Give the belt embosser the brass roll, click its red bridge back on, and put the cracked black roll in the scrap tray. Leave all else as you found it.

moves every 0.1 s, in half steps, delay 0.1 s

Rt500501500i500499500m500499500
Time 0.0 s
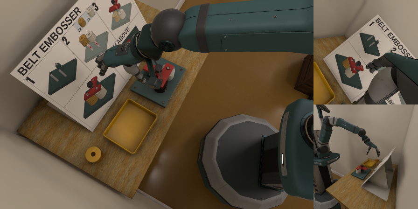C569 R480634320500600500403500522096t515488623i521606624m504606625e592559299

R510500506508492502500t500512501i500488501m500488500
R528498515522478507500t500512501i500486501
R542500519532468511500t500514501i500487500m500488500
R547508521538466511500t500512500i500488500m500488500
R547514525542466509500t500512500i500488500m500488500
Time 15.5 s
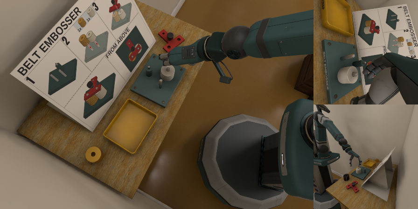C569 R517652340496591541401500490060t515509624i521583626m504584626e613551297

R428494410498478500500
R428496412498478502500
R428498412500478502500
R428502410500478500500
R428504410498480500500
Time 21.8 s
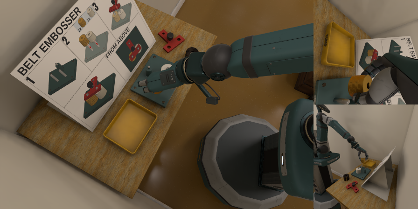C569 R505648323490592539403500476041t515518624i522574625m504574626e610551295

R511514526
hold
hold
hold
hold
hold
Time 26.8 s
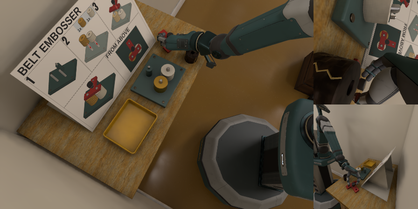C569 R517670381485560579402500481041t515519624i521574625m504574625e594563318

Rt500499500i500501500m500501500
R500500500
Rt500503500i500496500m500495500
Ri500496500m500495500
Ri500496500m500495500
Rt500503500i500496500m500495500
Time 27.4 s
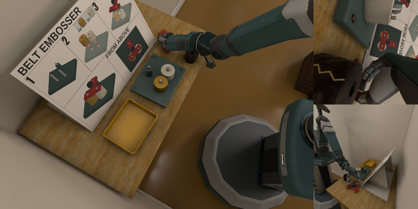C569 R517670381485560579402500481033t516523624i521570625m504570625e593563318

Rt499503500i500496500m500495500
Rt499503500i500495500m500498500
Rt500503500i500495500m500501500
Rt500504500i500495500
Rt500501500i500501500
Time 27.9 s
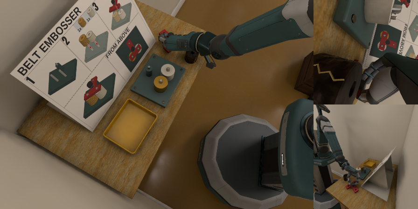C569 R517670381485560579402500481024t515527624i521565626m504567625e593563318

Rt500504499i500497499m500497499
Rt501508498i500493498m500496499
Rt501512497i500490497m500495499
R500496500
R500474498t501512497m500496499
R498448492500498500500
R493430470500494500500i499491498
R487426446500490500500
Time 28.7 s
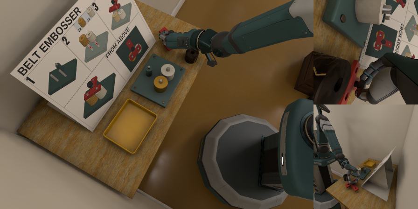C569 R517665380485560579402500481020t515529624i522563625m504564625e597560315

R482434425500486500500
R480448413500482500500
R478462407500480500500
R477472401500480500500
R475484399500480500500
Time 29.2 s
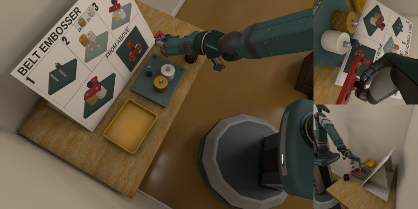C569 R512649360474559576405500468020t515528624i521563626m504564625e608553303

R477496403498480500500
R482512424498484500500
R487524448500488500500
R491520472
hold
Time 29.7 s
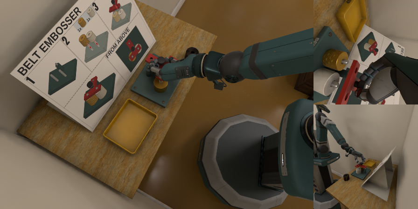C569 R507649339462559571412500453020t515528624i521563626m504564625e609552297

R500500496
hold
hold
hold
R498502498502498498500
R496506496504496496500
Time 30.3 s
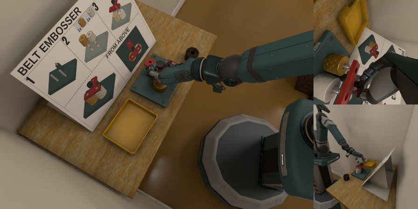C569 R507651338462559571412500452020t515528624i521563626m504564625e608552297

R496508496506494494500
R496510496506494494500
R498510498506494496500
R498510498504496496500
R500510498
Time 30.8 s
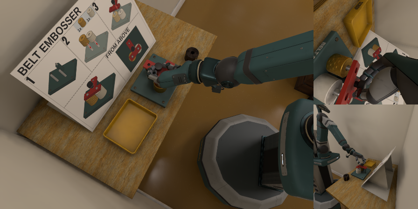C569 R506653337461557572415506448020t515528624i521563626m504564625e606553298

R500510500
R500510500
R500510500
R500510500
hold
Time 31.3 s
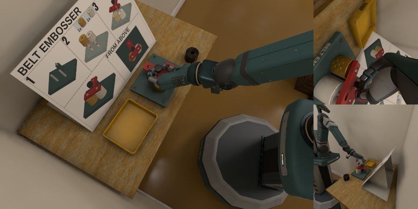C569 R505655337461557572415508448020t515528624i521562626m504564625e604553298

hold
hold
R500504500t502519494i500489496m500496499
R500508500t503526491i499485494m500494498
R500512498t503527491
R498514498t504528490i499485494m500494497
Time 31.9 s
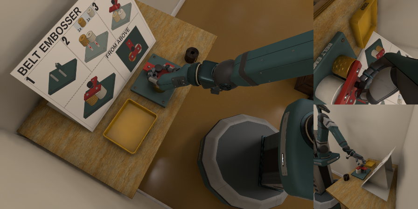C569 R506657337461557572415507448019t514528624i521561625m504562625e603554299

R498518498
R498518500t507527491i500488496m501493498
R496522500m501492498
R496528498t506526491i500487495m501492497
R496528498
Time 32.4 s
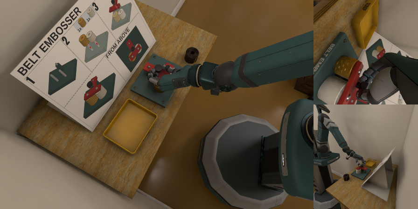C569 R506658337460556573415507448017t512528624i520557624m504562625e602554299

R496502502500500498500
R496502500
R496504500498500498500
hold
hold
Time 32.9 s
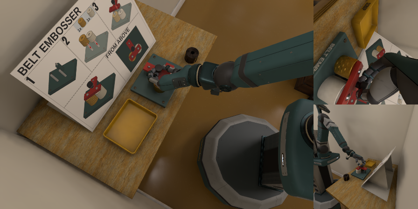C569 R506657337460556572415507448017t512528624i521557624m504562625e602554299

hold
R496500498t504525492i499489496
R496496498t504522494i499491497m500494498
Rt504519494i499492497
Rt503518495i499492497m500494498
R496496500500500500500t503516495i499493497m500495498
Rt503516496
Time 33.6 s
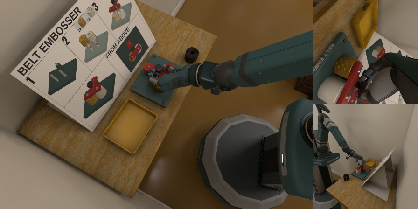C569 R506657337461557572415507448017t513528624i521558624m504563625e603554299

Rt502515496i499494498
R496498500t502511498i499495499m500496499
R496500500t501504499i500498499m500499499
R496502500t500499500i500501500m500501500
Rt500497500i500504500m500503500
Rt500496499i500506500m500505500
Rt502485499i500523501m500516500
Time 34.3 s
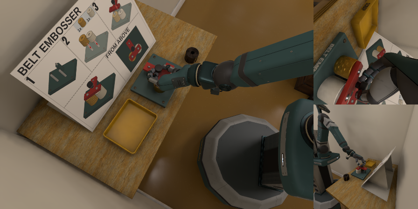C569 R506657337461557572415507448022t512525624i521558624m504565625e603554299

Rt502482500i500530501m500518500
Rt502488500
R500494500t501496500i500507500
R500476500i500498500
R502460502
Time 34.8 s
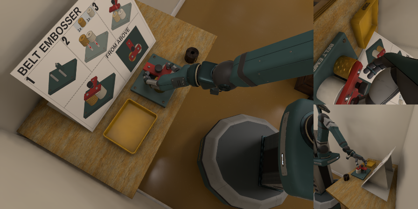C569 R505657337461557572415507448061t515509624i521587625m504583625e603554299

R520454515500506500500
R539460531498510502500
R557478546498516504500
R569498556498520504500
R574512562498522504500
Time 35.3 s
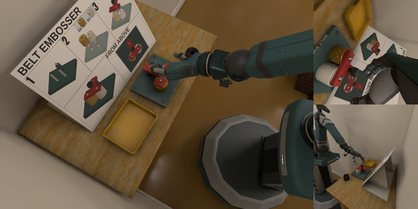C569 R513648343465557574411505454060t515509624i521584625m504584625e614550297

R574522562498522504500
R572534560498522504500
R567544558498522504500
R549548543500516502500
R531548529500510500500
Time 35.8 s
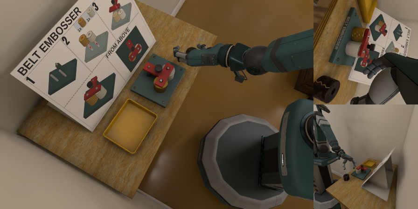C569 R532655358478558578404500472060t515509624i521584625m504584625e616550299

R518530514
R506510506500502500500
hold
hold
R502516502
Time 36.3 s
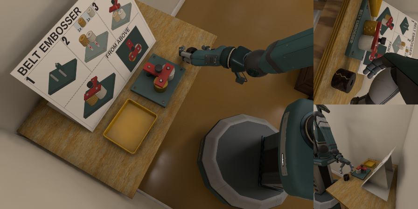C569 R536661361481558579403500477060t515509624i521584625m504584625e612552303

R504532502
R504540502
R502536502500500500500
R502532500
R500526500
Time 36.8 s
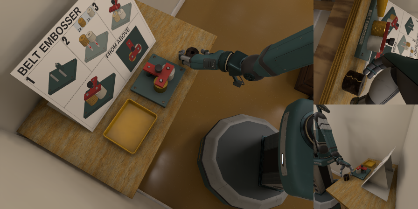C569 R537668362482558579403500477060t515509624i521584625m504584625e605555308

R500516500
hold
hold
hold
Rt500506500i500494500m500495500
hold
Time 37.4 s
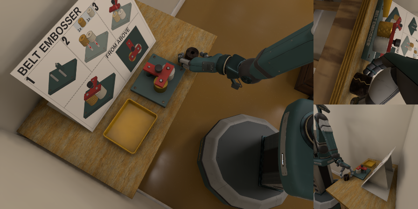C569 R537672362482558579403500477060t515509624i521584625m504584625e602557310

Rt500506500m500495500
Rt500505500i500496500m500495500
Ri500496500m500495500
Rt500503500i500496500m500495500
Ri500499500m500499500
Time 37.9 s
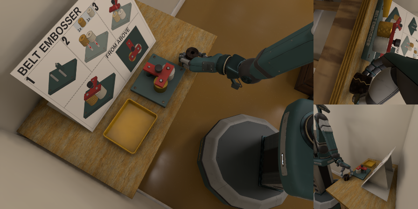C569 R537672362482558579403500477043t515518624i521576625m504576625e602557310

Rt501511499i500494500m500497499
Rt501519496i499489498m500495498
Rt502521496i499487498m501493498
R500484500t502522495i499485497m501491498
R498458500
R494428492500498500500t500522495
R487406480500494500500t499522495m500492498
R475406463500490502500
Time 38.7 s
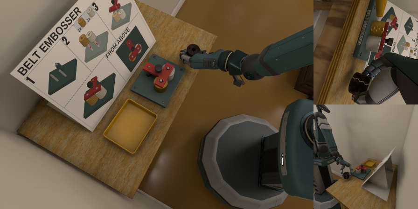C569 R536664361481558579403501477041t517519624i521575625m504575625e609553305

R461422447500484502500
R450442435500480500500
R444462424500478500500
R440478416500476500500
R436492414500476500500t498522495
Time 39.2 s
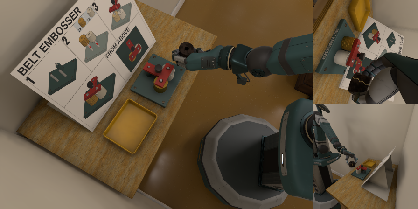C569 R524646344468558575408500460041t517519624i521575625m504575625e622549294

R436504414500476502500
R436510412500476502500
R436516412500478500500
R436520412500478500500
R438526414500478502500
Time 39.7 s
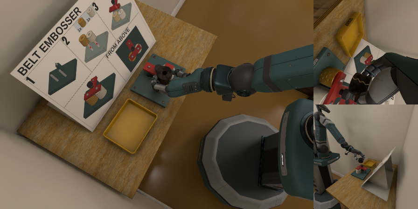C569 R508647325455558567417501444041t516519624i521575625m504575625e615550294

R438530414500480502500
R440534414498482500500
R440536416498482500500
R448536425500484502500
R458536437500488502500
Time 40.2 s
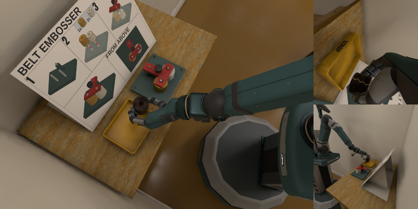C569 R490657301443558558429501429041t516519624i521575625m504575625e595557290

R473526457500492500500
R489510478
R498500492500498502500
Rt498522495i500486497
hold
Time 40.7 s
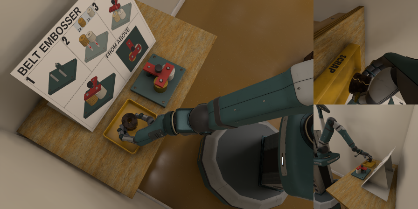C569 R485661294439558555433500426041t516519624i521575625m504575625e590559289

R502506500
R504520500
R502532500
R502536500
R502530502
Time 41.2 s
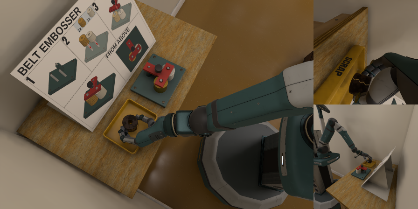C569 R485667294439558555433500426041t515519624i522574625m504575625e586562289

R502520502
R502510500
R502504500
R502500500
hold
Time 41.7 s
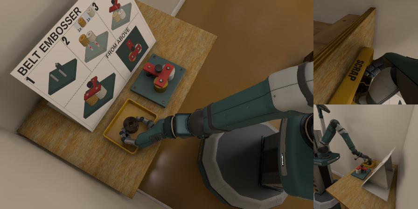C569 R485671294439558555433500426042t514518624i522575625m504575625e583564289

hold
R500500500t500511498i499493499m500496499
Rt501500500i500500501m500499500
Rt500498500i500502500m500502500
Rt500497500i500504500m500504500
Rt500490500i500511500m500511500
Rt500477499i500522500m500521500
Rt500480500m500519500
hold
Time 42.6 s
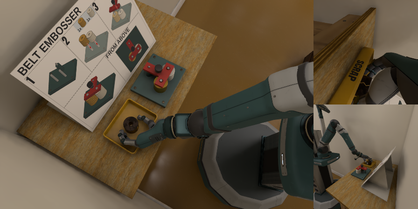C569 R485671294439558555433500426077t514501625i522593626m504592626e583564289

Rt501497500
Ri499501500
hold
hold
R500486500
R500462500
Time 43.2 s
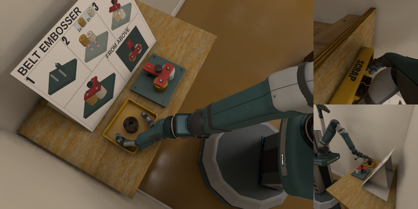C569 R485670294439558555433500426090t515494624i521599625m504599626e584563289

R506440500
R514426500
R524420501
R538420499
R548420499
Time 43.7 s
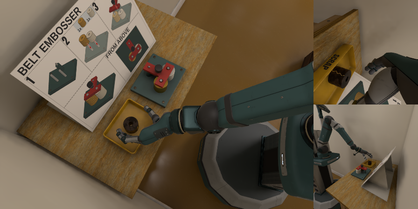C569 R490651293439558554433500425090t515494624i521599626m504599626e601554289

R554424499
R550436501
R542456501
R528476501
hold
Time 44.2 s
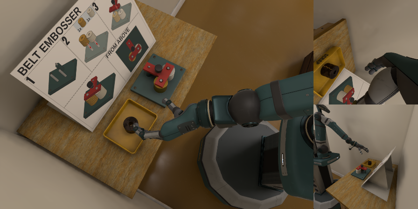C569 R503636293439558554434500425090t515494624i521599626m504599626e622549289

hold
hold
hold
hold
hold
